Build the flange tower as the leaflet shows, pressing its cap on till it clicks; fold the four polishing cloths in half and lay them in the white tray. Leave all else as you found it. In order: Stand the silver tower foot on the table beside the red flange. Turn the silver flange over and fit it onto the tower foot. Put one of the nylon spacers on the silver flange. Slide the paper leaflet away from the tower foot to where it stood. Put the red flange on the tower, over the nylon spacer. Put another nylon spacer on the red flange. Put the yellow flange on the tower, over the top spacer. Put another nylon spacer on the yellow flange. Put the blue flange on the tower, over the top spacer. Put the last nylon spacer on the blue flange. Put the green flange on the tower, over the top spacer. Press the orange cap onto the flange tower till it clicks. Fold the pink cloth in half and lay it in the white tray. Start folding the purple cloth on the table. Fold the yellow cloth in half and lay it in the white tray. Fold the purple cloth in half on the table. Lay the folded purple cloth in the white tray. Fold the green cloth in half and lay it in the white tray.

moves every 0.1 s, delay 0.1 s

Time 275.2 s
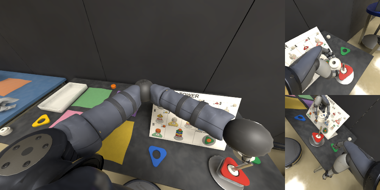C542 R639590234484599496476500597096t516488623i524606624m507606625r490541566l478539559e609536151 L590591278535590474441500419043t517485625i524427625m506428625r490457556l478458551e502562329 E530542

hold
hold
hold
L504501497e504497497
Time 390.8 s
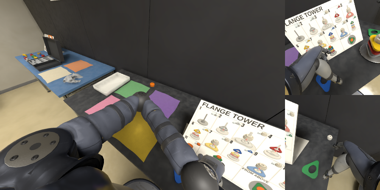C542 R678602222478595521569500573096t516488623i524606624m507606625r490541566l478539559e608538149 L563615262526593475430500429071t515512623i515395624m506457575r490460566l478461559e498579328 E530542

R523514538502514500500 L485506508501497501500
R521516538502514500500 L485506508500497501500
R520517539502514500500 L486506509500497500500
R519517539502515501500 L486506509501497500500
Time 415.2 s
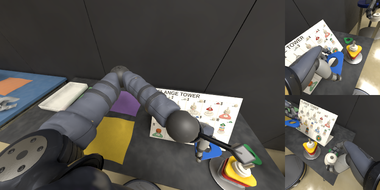C542 R640588250459591499497500600042t516516624i523573625m506573625r490543556l478541551e620550161 L557594283526593475427501432061t516504625i515401626m506455563r490457556l478458551e476554342 E530542

L506498498500503500500
Rt500519497m500491497 L513498496500506500500
L520499494500510500500
L525498493500512499500
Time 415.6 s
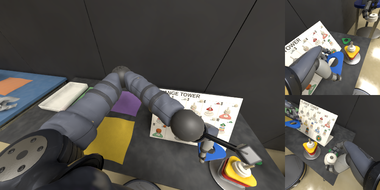C542 R640588250459591499497500600042t517516625i523573625m507573625r490543556l478541551e620550161 L560594282524593473423501436061t516504625i515401626m506455563r490457556l478458551e478554342 E530542

L527498492500513499500
L527498492500513499500
L527498491500512499500e516498494
L527498491500512499500e517497493
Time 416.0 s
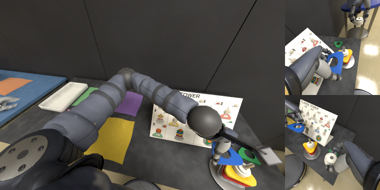C542 R640588250459591499497500600042t516516625i523573625m507573625r490543556l478541551e619550161 L572593278518593469412501453061t516504625i515401626m506455563r490457556l478458551e484555340 E530542

L527497492500513500500e518499492
L527497492500513500500e517500492
Rt499519497i499492499 L527498492499512499500e518499491
L526499492499510499500
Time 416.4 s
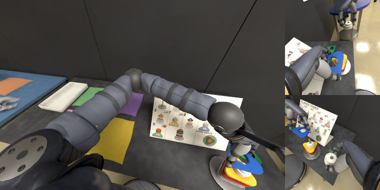C542 R640588250459591499497500600042t516516625i523573625m507573625r490543556l478541551e619550161 L584593274512593466404501471061t516504625i515401626m506455563r490457556l478458551e491555336 E530542

L525501493500509499500
L523503493500508499500
L515512495
L506520498500501499500
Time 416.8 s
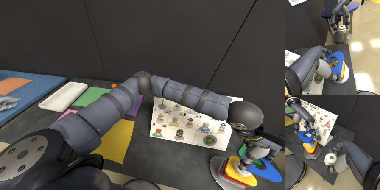C542 R640588250459591499497500600042t514516624i523573626m507574625r490543556l478541551e619550161 L594594271507593464401501483061t516504625i515401626m506455563r490457556l478458551e500555331 E530542

L501525500
L499525500
Rt502519497 L499520500500500500500
L499512500
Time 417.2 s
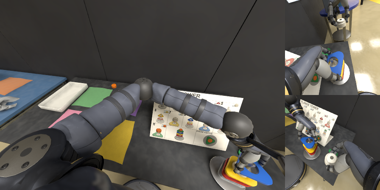C542 R640588250459591499497500600042t514516624i523573626m507574625r490543556l478541551e620550161 L595605270507593464401501484061t516504625i515401626m506455563r490457556l478458551e501562330 E530542

L499505500t501469500i501530502e501500499
Le500498500
hold
hold
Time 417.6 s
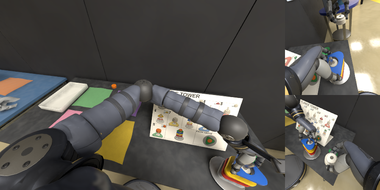C542 R640588250459591499497500600042t515516624i523573626m507574625r490543556l478541551e619550161 L595608270507593464401501484061t516504624i515401626m506455563r490457556l478458551e501564330 E530542

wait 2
L500499501
hold
L500500501
hold
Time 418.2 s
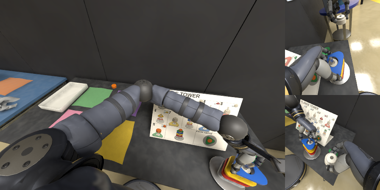C542 R640588250459591499497500600042t515516624i523573626m507574625r490543556l478541551e619550161 L596608271507593464401501483061t516504624i515401626m506455563r490457556l478458551e501564330 E530542

L500500500
L499501500
L499502500
L499502500
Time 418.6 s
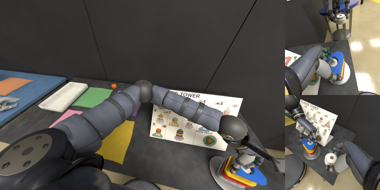C542 R640588250459591499497500600042t515516624i523573626m507574625r490543556l478541551e619550161 L596609271507593464401501484061t516504624i515401626m506455563r490457556l478458551e501565330 E530542

L500502500
L500502500
L499501500
L499501500
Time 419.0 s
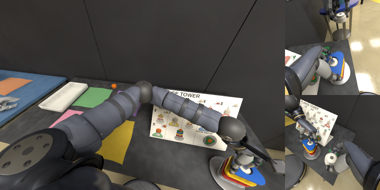C542 R640588250459591499497500600042t515516624i523573626m507574625r490543556l478541551e619550161 L596611271507593464401501483061t516504624i515401626m506455563r490457556l478458551e501565329 E530542

L499501500
L499501500
L499501500
L499502500
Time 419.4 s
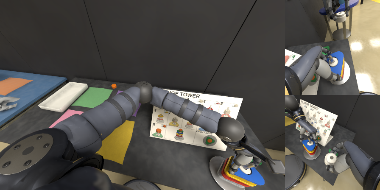C542 R640588250459591499497500600042t515516624i523573626m507574625r490543556l478541551e619550161 L596611271507593464401502484061t516504624i515401626m506455563r490457556l478458551e501566329 E530542

L500499500
hold
hold
L499499500
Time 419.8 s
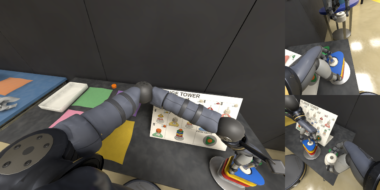C542 R640588250459591499497500600042t515516624i523573626m507574625r490543556l478541551e619550161 L596611271507593464401501483061t516504624i515401626m506455563r490457556l478458551e501566329 E530542

Rt503519497
hold
L500500500t500476501i501523503
Lt500492501i500508502
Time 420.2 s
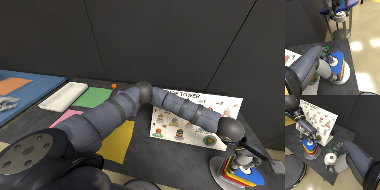C542 R640588250459591499497500600042t516516625i523573626m507573625r490543556l478541551e619550161 L596611271507593464401501483061t516504624i515401626m506455563r490457556l478458551e500566330 E530542

Lt500501500i500499500
Lt500502500i500499500
Lt500503500i500498499
Rt500519497m500491498 Lt500503500i500497499
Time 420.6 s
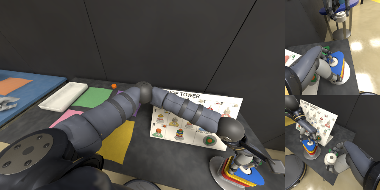C542 R640588250459591499497500600042t517516625i523573626m507573625r490543556l478541551e619550161 L596611271507593464401501483065t516507624i515399625m506455563r490457556l478458551e501566329 E530542

Lt499506499i500495499m500501505r500501502l500502503
Lt499504499i500494498m500502507r500502506l500501503
Li500496499m500501508r500501504l501502506
Rt500513498i499494499m499493498r500501499 Li500499500m500500506r500501503l500501504
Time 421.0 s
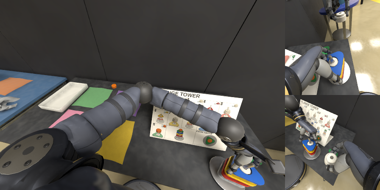C542 R640588250459591499497500600042t516516625i523573626m507574625r490543556l478541551e620550161 L596611271507593464401502484072t516512623i515394624m506456568r490459560l478459553e501566329 E530542

Lm500500505r500502503l500500503
Lr500502504l500500502
Rt501515498i500493499m500492498
Rt501517497i500492498m500491497 Lr500500502
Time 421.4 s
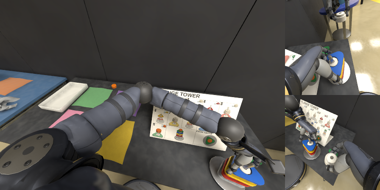C542 R640588250459591499497500600043t515516625i523573626m506574625r490543555l478541550e620550161 L596611271507593464401502484072t515512623i515394624m506457574r490461564l478460558e501566329 E530542

Rt501519497i499491498m500490497 Lr500499501l501500501
L499498500r500499501
L499491502
L498481505l500501501
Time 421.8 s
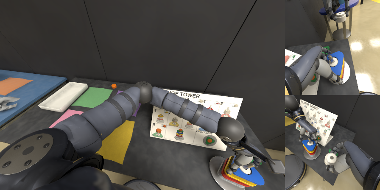C542 R640588250459591499497500600042t515516625i523573625m506573625r490543555l478541550e619550161 L596611271507593464401501484072t515512623i515394624m506457574r490460566l479460559e500566330 E530542

L497471510
L495466513
L491466513500499500500
L486470513500497500500e487481509
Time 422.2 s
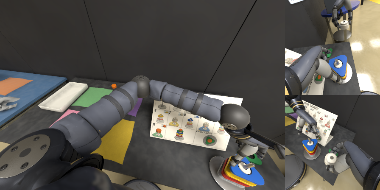C542 R640588250459591499497500600042t515516625i523573625m506573625r490543555l478541550e620550161 L594598275508593464401502483072t515512623i515394624m506457574r490460566l479461560e498560332 E530542

L477481512500492501500e480484512
L467491511500488501500e474489514
L461496511500486501500
L460497511501486501500
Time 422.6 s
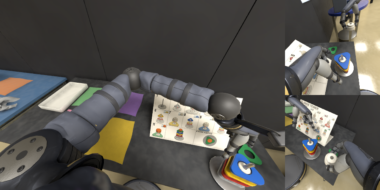C542 R640588250459591499497500600042t515516625i523573625m506573625r490543555l478541550e619550161 L583591281512593466405501470072t515512623i515394624m506457574r490460566l479461560e490554337 E530542

L461498511501486501500
L462498510500485501500
L461498510500485501500
L462498510501486501500e476492505
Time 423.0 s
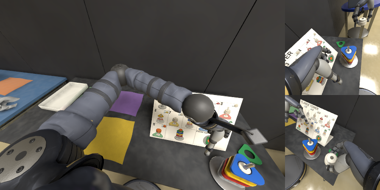C542 R640588250459591499497500600042t515516625i523573625m506573625r490543555l478541550e620550161 L566590286519593470414501449072t515512623i515394624m506457574r490460566l479461560e477552342 E530542

L471498508501490501500
L481499505500493502500
L491500502
hold
